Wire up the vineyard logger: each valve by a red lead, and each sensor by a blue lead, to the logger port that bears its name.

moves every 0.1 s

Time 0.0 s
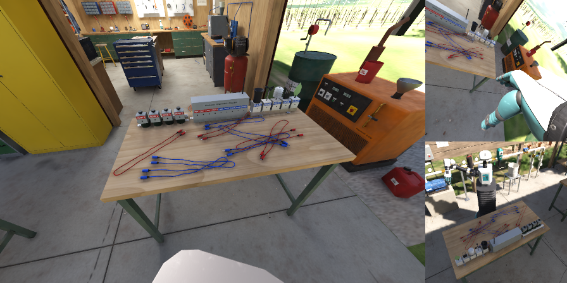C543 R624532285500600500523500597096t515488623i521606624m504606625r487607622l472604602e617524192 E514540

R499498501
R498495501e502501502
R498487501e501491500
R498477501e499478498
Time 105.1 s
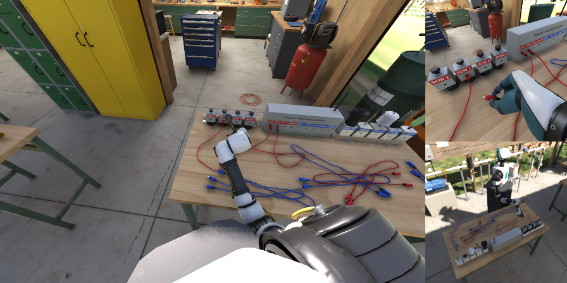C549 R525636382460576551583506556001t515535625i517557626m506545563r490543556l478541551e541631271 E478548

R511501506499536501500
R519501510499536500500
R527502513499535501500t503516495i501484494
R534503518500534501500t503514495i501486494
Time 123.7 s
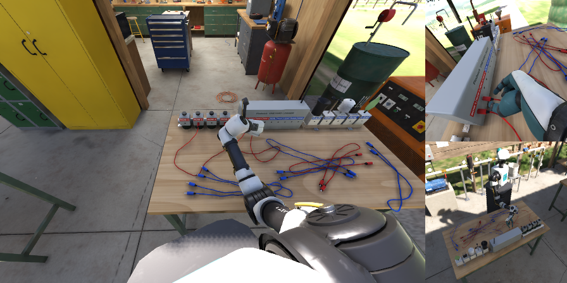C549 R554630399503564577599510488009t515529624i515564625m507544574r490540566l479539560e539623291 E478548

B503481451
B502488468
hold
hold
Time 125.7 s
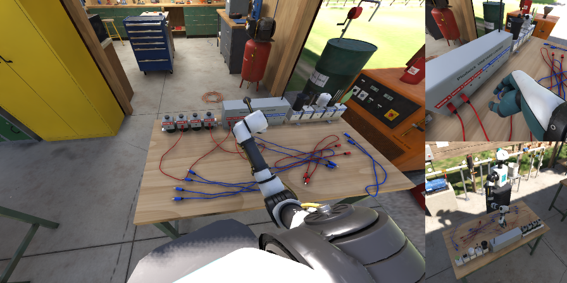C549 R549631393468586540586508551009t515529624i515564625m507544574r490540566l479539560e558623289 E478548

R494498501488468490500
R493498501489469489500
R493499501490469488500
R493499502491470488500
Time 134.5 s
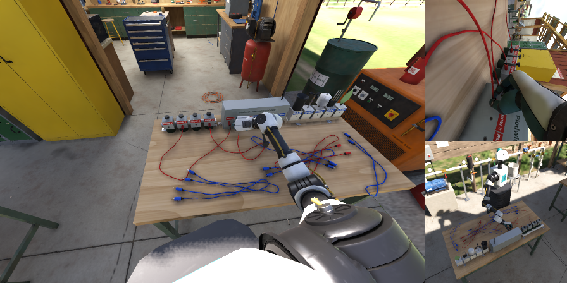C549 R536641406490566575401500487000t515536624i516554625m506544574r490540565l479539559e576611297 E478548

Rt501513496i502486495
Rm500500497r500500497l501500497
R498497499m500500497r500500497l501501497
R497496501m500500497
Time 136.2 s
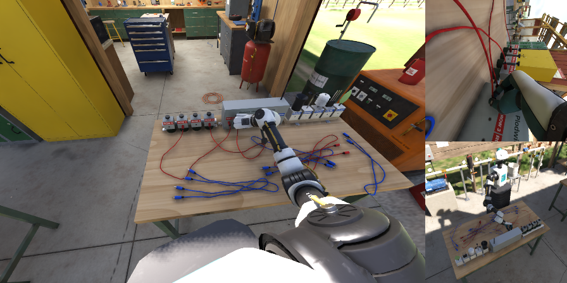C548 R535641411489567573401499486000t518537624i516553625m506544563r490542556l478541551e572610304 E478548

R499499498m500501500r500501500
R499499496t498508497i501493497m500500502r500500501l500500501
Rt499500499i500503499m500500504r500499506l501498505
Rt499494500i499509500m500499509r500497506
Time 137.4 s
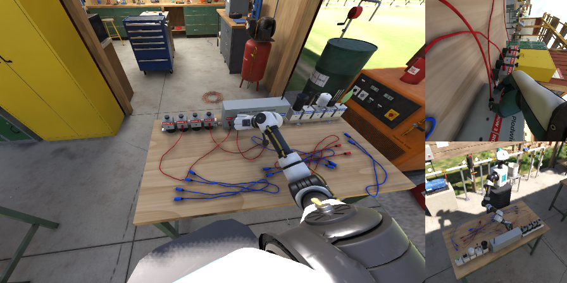C549 R535638404490566575401500487009t515529624i515564625m506543574r490540566l479539560e578610295 E478548

hold
hold
hold
hold
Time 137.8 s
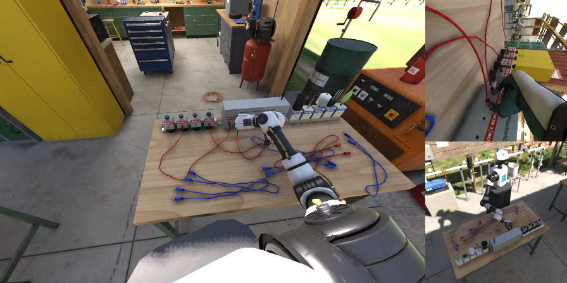C549 R536636403490566575401500487009t515529624i515564625m506543574r490540566l479539560e580610295 E478548

hold
Rt500499501i500502501
Rt500490502i499512502
Rt500476502i499526501
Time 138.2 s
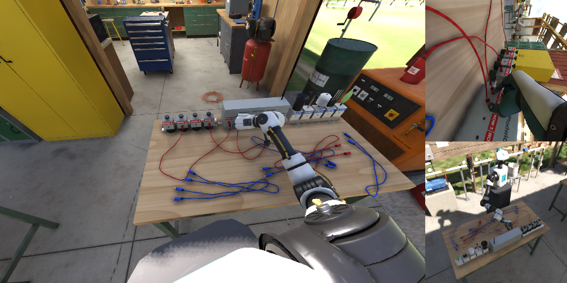C549 R536636403490566575401500487018t515524626i515572627m506543574r490540566l479539560e580610295 E478548

R499498499t500465499i500535498
Rt500468497i501529496
hold
hold
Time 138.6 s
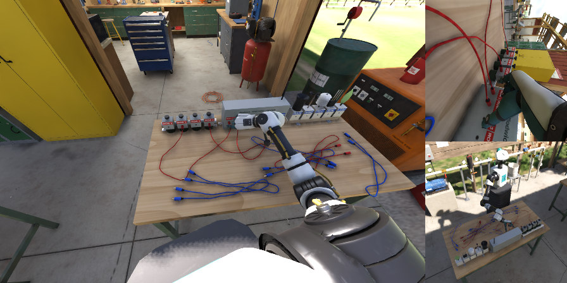C549 R536636403490566575401500487069t515489623i515603625m506543574r490540566l479539560e580610295 E478548

hold
hold
R499486499t501508501i500496501
R499476499t501516501i500488501
R499477499t500515499i500488500
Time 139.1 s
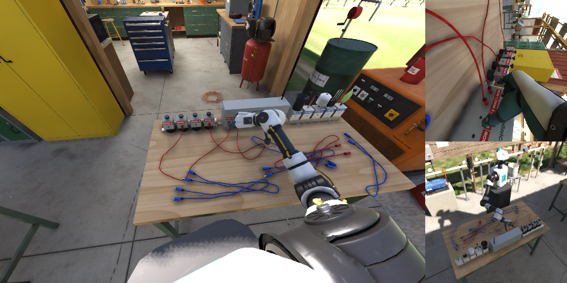C549 R535632403490565575401500487059t515496624i515597626m506543574r490540566l479539560e581609295 E478548

R499489498t500511494
Rt500511488i500492489
Rt501511484i501489482
Rt501511488i501490484
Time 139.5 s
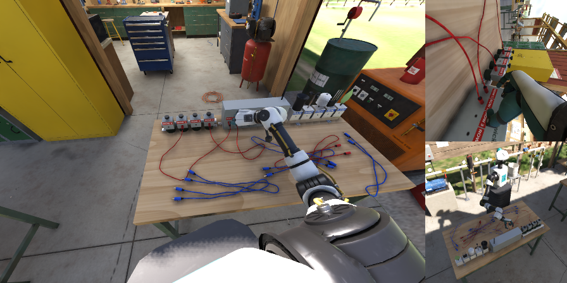C549 R535629403490566575401500487035t516513613i516581616m506543574r490540566l479539560e582608296 E478548

Rt501512493i501491491 B500499498
Ri501490498 B499493489
Rt501510499i501488500 B498483475
Rt500500499i500500499 B496472459
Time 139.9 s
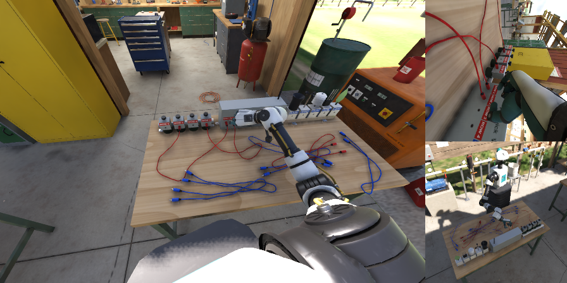C549 R536629403490566575401500487016t517525606i517569608m506543574r490540566l479539560e584608296 E478548

Rt499495500i500502500 B494464448
Rt500503500i500497500 B494460443
Rt500498500i501494500 B494461444
Rt500498500i500499500 B495467451
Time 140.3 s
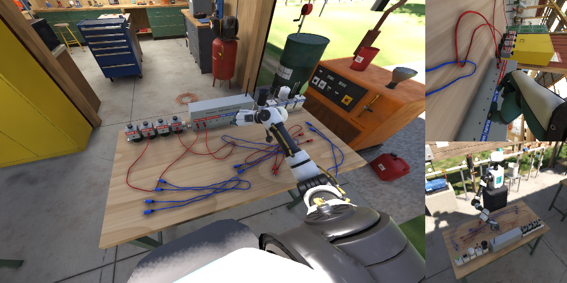C549 R536630403489566575401499487014t517526606i517566608m506543574r490540566l479539560e581608295 E478548

Rt500503500i500498500 B496475462
Rt500504500 B497485477
hold
Rt500500499
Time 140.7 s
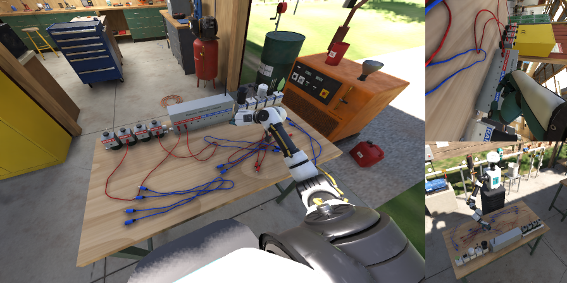C549 R534629402489566575401499486012t517527606i517565608m506543574r490540566l479539560e580608295 E478548

Rt501502499i501497499m500500499r500500499l500500499
Rt501500500i500499500m500501500r499500500l501500500
Rt500503500i500497499m500500499r500500499l500500499
Rt500501501i500501501m500500501r500500501l500500501
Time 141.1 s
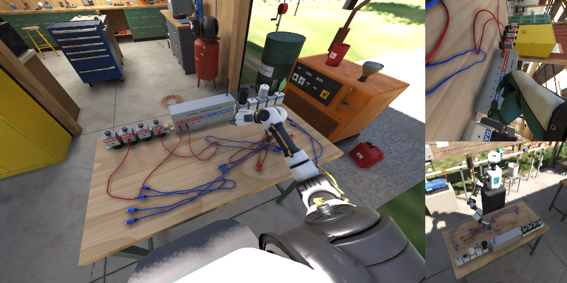C549 R536629403490566575401500487010t518528606i518563607m506544574r490540565l479539559e582608296 E478548

hold
hold
hold
hold
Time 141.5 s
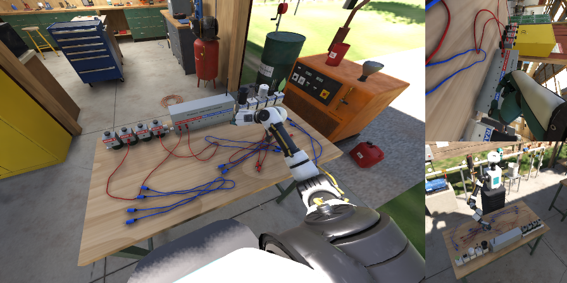C549 R535629403490566575401500487009t518529607i518564608m506543574r490540566l478539560e581608296 E478548

hold
R496501487497501500500t500501499i500498499
R492503474493502499500t500504498i500496498m500500498r500500498l501500498
R487506460487504498500t500501499i500499499m499500500r500500499l500500499
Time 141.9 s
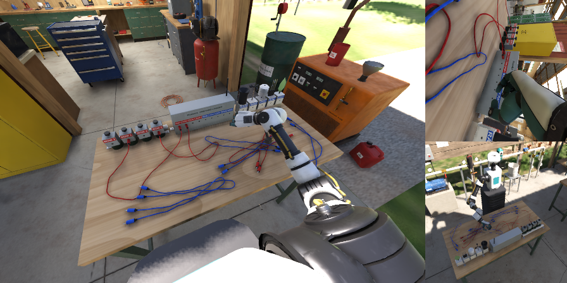C549 R534631398491569572401500488007t518530606i518562607m506543574r490540566l479539560e583609293 E478548

R484507453483506498500t500503499i500498499m500500498r500500498l500500498
R482509449477508499500t500501501i500500501m500500501r500500501l500500501
R482509450474509499500i500499500r500500501l501500500
R484508454471510500500t500502500i500497500m500500498r500500498l501501498
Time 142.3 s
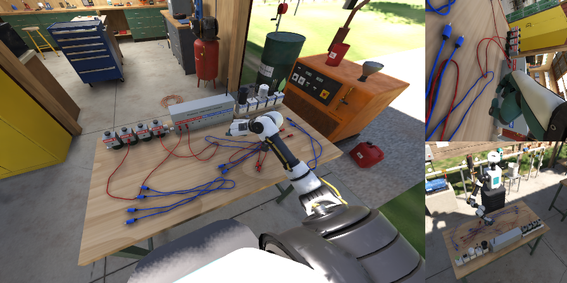C549 R529635380498586552400500497005t518533606i518562607m506543574r490540566l479539559e583613288 E478548

R485509457470510501500t500501500i500499500m500500501r500500501l500500501
R486510461469510502500t500503499i500497499m500500499r500500499l500500499
R488512466470509503500t500499501i500501501m500500502r500500502l500500502
R491516475476508502500
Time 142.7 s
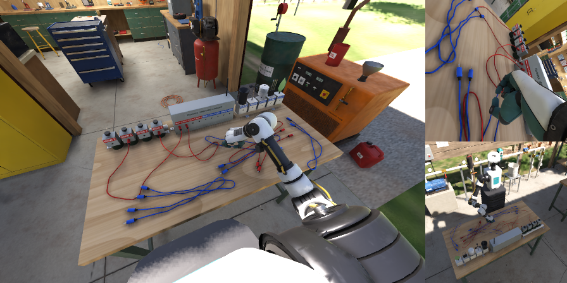C549 R524640363501599515401500510002t518534606i518559607m506543573r490540565l479539558e578616287 E478548

R494519484484505502500
R496514492492503501500
hold
R499499499
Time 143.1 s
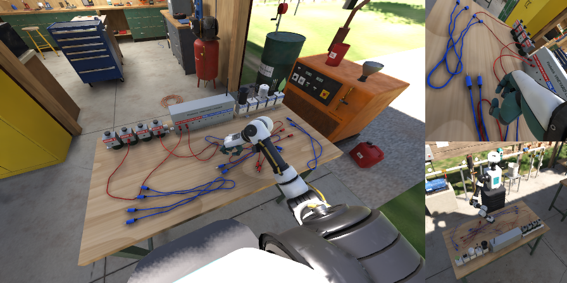C549 R523645358500600500401500516004t518533607i518561608m506543574r490540566l479539560e575618286 E478548

hold
hold
R499499499
hold
hold
R498499500
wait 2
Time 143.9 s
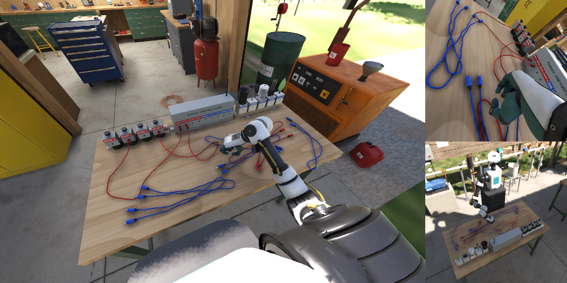C549 R522646358500600500401500516004t518533607i518561608m506543574r490540566l479539560e575618286 E478548

hold
R500509501500504500500
R501519502500507500500
R501527502500510500500
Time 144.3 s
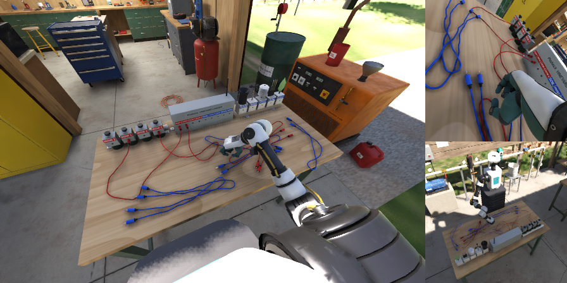C549 R523650359500600500402500521004t518533607i518561608m506543574r490540566l479539560e574619285 E478548

R501526502500510500500
R500520502
R500513501
R499506500
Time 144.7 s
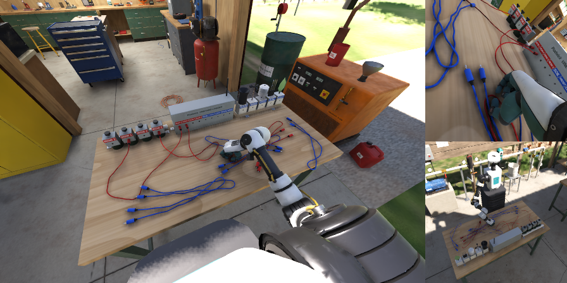C549 R523658360500600500404500529004t518533607i518561608m506543574r490540566l479539560e571622282 E478548

hold
R500501499
Rt500505500i500495500
hold
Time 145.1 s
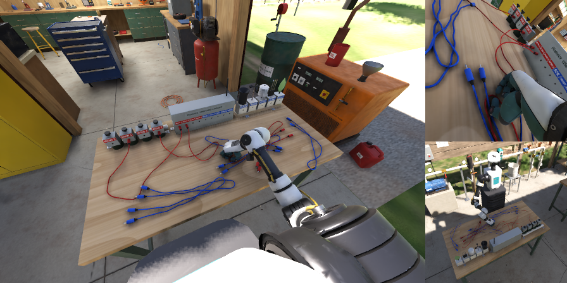C549 R523658360500600500404500529001t517535606i518559607m506543574r490540566l479539560e571622282 E478548

hold
Ri500496501
Ri500496501
Rt500501500i500496501
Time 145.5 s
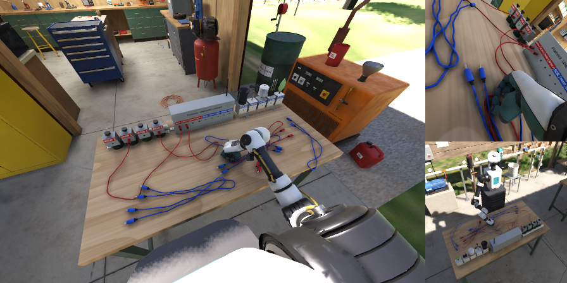C549 R523658360499600500404499529000t518538606i519554608m506543574r490540566l479539560e571622282 E478548

Rt500502500i501496500
Rt500504500i501496500
Rt500504500i501496500
Rt500505500i500496499
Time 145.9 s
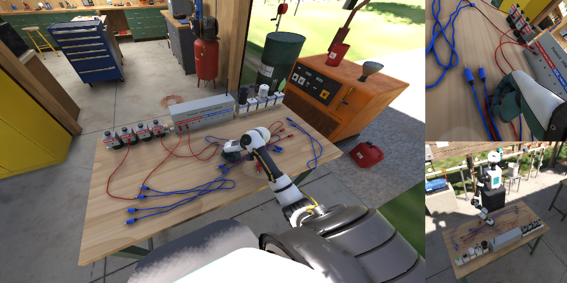C549 R523658360499600500404499529000t518539607i520552609m506543574r490540566l479539560e571622282 E478548

R500501498t500502498i500498498
R500500498t500505497i500495497m500500497r500500497l500500498
R500498499i501495497
R500494499m500500497r500500497l501500497
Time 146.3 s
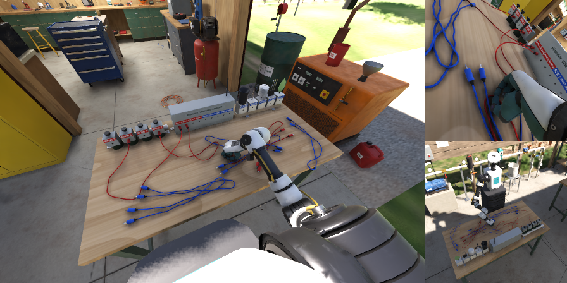C549 R523658360500600500404500529000t518539607i519553608m507543572r490540564l479539558e571622281 E478548

R500491499m500500497r500500497
R499488499m500500497r500500497l501501498
R499488499m500500497r500500497l500500498
Rm500500497r500500497l500500498
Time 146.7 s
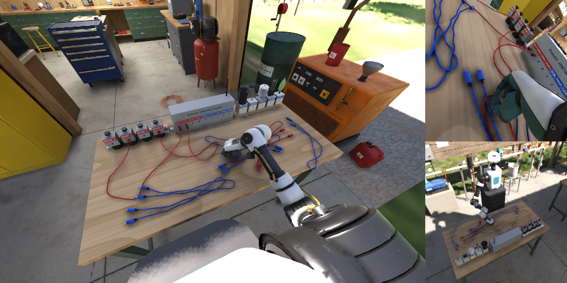C549 R523654360500600500404500528000t518539607i519553608m507543568r490540560l479540555e573621282 E478548

Rm500500497l500500498
R499498500500501500500r500501498l500501498
Rm500501498
Rl500501499
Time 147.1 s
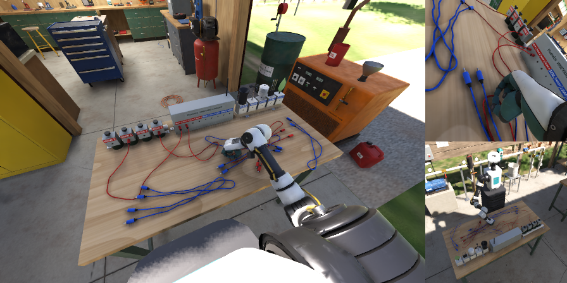C549 R523654360500600500404500529000t518539607i519553608m507544565r491541558l479541553e573621282 E478548

Rr499501499l500501499
hold
R494497496501499501500t501507496i502493496m500500499r499501499
R486493490501497503500t501508495i502492495r500501499l500500499
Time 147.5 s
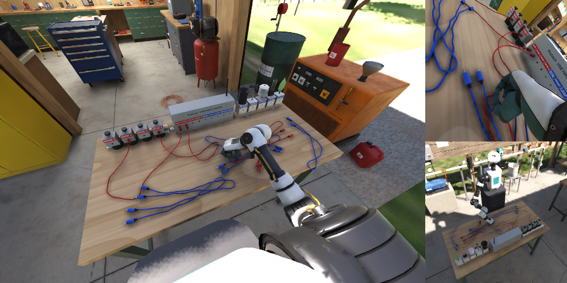C549 R522653359499600500404499529000t519539607i521552608m507544564r490542557l478541552e573621282 E478548

R475488483502495505500m500501499
R466482478502493508500m500501499r500501499
R460477475502493510500i496494496
R459474473502492511500m500500499
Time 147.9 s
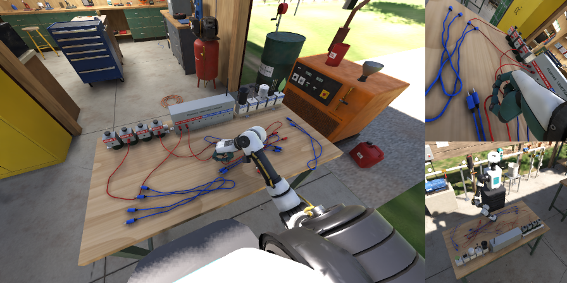C549 R509647351488599502403488520000t519539607i521552608m507545563r490543556l478541551e569624279 E478548

R459471473503492511500
R461469474503492512500i501492495
R461466475502492513500
R462465476501492513500
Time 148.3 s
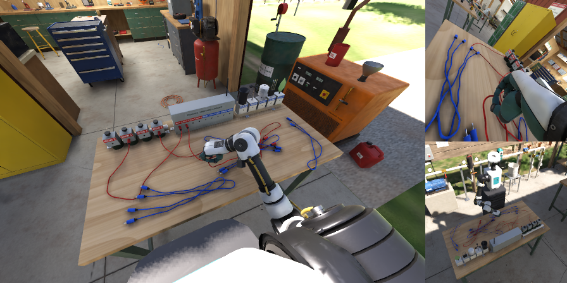C549 R494635342472596504404472509000t518539607i519552608m507545563r490543556l478541551e562627275 E478548

R463464478500492513500
R465462478500491514500
R467461479499490514500
R469459480499490514500
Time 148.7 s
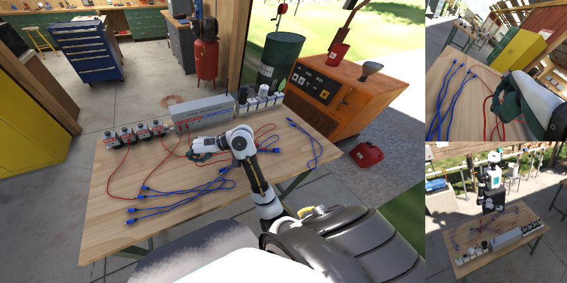C549 R481621333456590499410456498000t518539607i519552608m507545563r490543556l478541551e554629275 E478548

R470457481499489514500
R471456482499489514500
R472455483499488514500
R474454484499489514500
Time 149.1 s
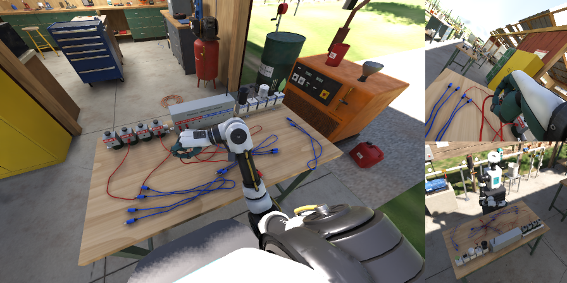C549 R470604326441580490421440486000t518539607i519552608m507545563r490543556l478541551e545628280 E478548

R476452485499489514500
R478451485499489515500
R479450486500490514500
R481449487501490514500
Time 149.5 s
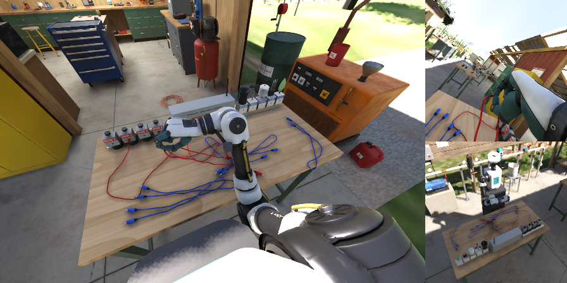C549 R461585320429568481436427477000t518539607i519552608m507545563r490543556l478541551e536626286 E478548

R482448488502491513500
R483447489503492512500
R485446490504493512500
R487445491505494512500
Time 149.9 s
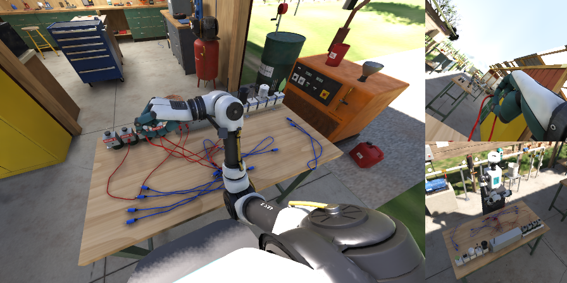C549 R455565316421557475452419468000t518539607i519552608m507545563r490543556l478541551e524620293 E478548

R489444492506495511500
R491443493507496510500
R493445494508497509500
R495448495508498508500
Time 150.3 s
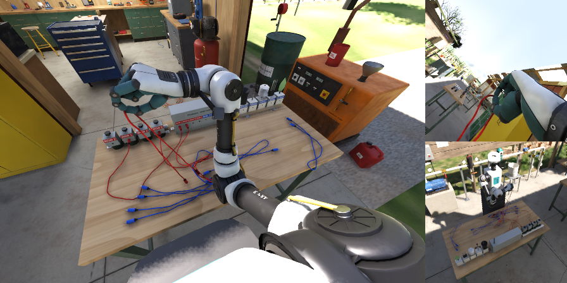C549 R452543315416549476464417458000t518539607i519552608m507545563r490543556l478541551e515610303 E478548

R497455496507499506500
R498462497506500505500
R499474498505501503500
R499486498
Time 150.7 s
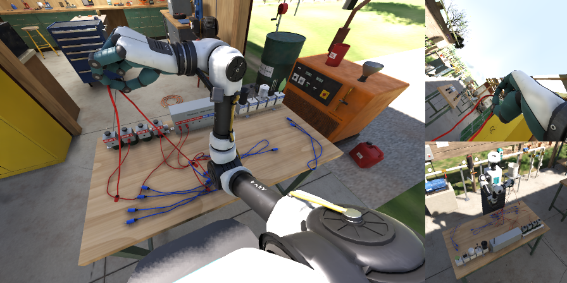C549 R452531314413545479469418451000t518539607i519552608m507545563r490543556l478541551e511601310 E478548

hold
hold
hold
hold
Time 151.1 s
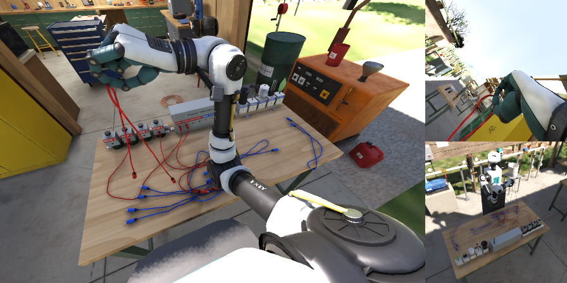C549 R452530314413545480469418451000t518539607i519552608m507545563r490543556l478541551e511601310 E478548

hold
R499499498
hold
hold
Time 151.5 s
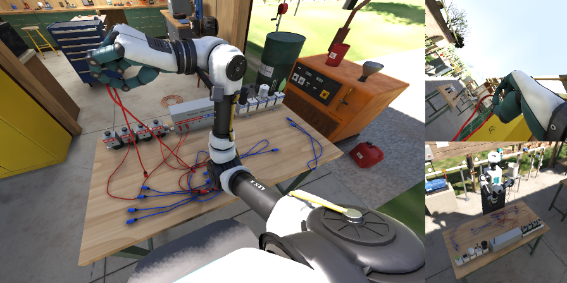C549 R452530314413545480469418451000t518539607i519552608m507545563r490543556l478541551e511601310 E478548

hold
hold
hold
hold
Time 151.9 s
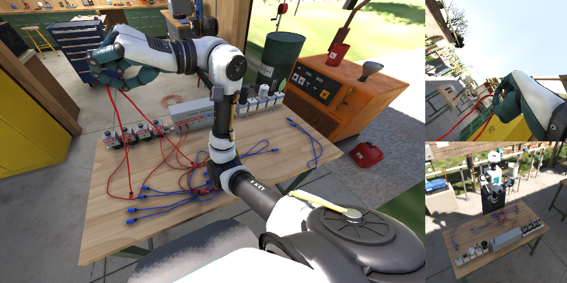C549 R452530314413545480469418451000t518539607i519552608m507545563r490543556l478541551e511601310 E478548

hold
hold
hold
hold
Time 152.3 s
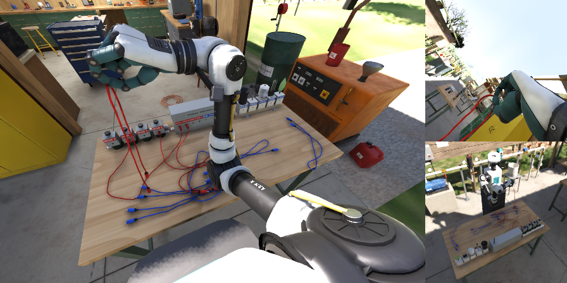C549 R452530314413545480469418451000t518539607i519552608m507545563r490543556l478541551e511601310 E478548

hold
hold
hold
hold
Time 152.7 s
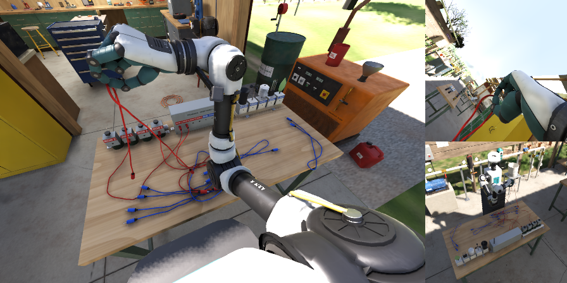C549 R452530314413545480469418451000t518539607i519552608m507545563r490543556l478541551e511601310 E478548

hold
hold
hold
hold
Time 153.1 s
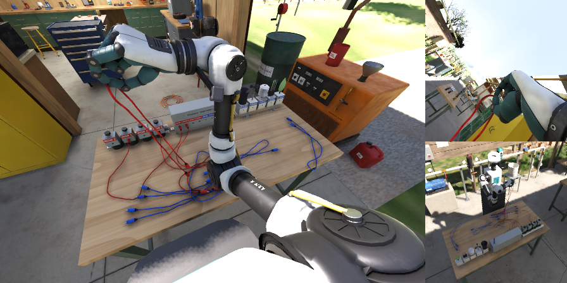C549 R452530314413545480469418451000t518539607i519552608m507545563r490543556l478541551e511601310 E478548

hold
hold
hold
hold
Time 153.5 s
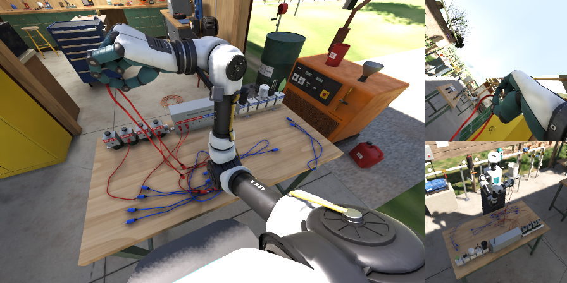C549 R452530314413545480469418451000t518539607i519552608m507545563r490543556l478541551e511601310 E478548

hold
hold
hold
hold
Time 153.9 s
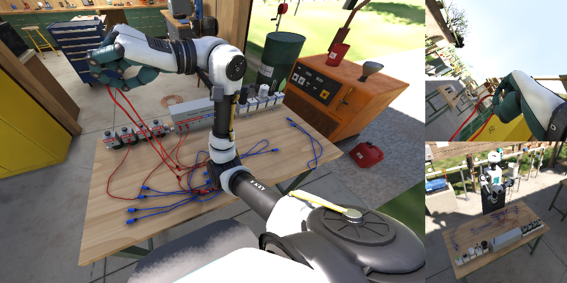C549 R452530314413545480469418451000t518539607i519552608m507545563r490543556l478541551e511601310 E478548

hold
hold
hold
hold
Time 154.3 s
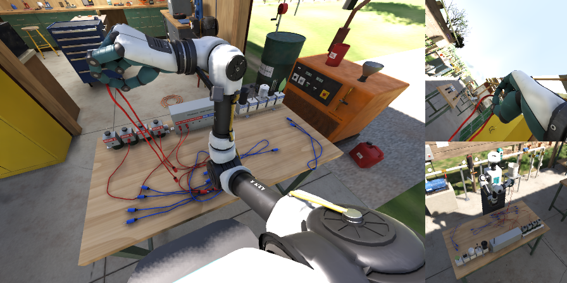C549 R452530314413545480469418451000t518539607i519552608m507545563r490543556l478541551e511601310 E478548

hold
hold
hold
hold
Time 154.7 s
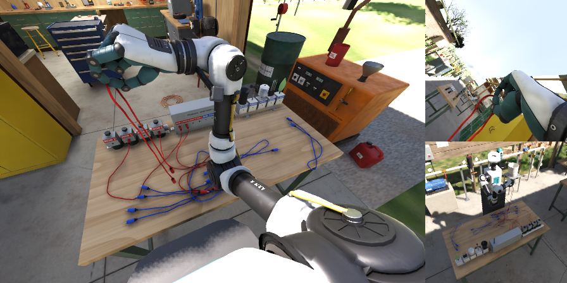C549 R452530314413545480469418451000t518539607i519552608m507545563r490543556l478541551e511601310 E478548

hold
hold
hold
hold
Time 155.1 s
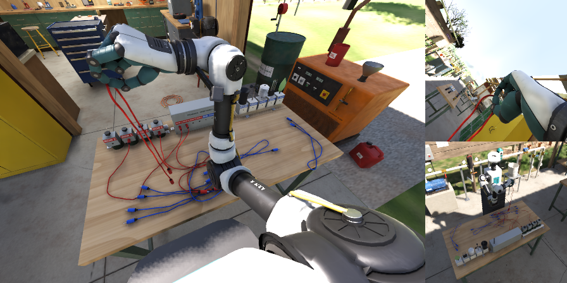C549 R452530314413545480469418451000t518539607i519552608m507545563r490543556l478541551e511601310 E478548

hold
hold
hold
hold
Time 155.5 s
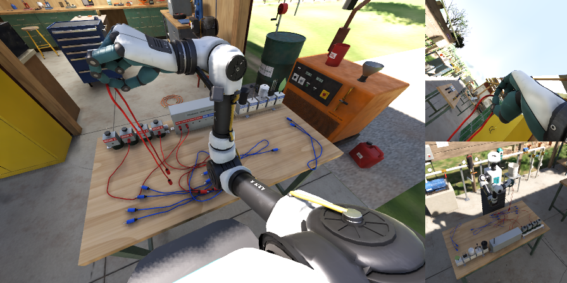C549 R452530314413545480469418451000t518539607i519552608m507545563r490543556l478541551e511601310 E478548

hold
hold
hold
hold
